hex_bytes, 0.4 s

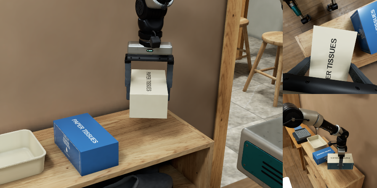R 33 534 1202, 0 100 0, -100 0 1, 108. Camera 658, 1 40 92, 100 -2 0

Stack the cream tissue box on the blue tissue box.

AB0BA67CE8027FB540321
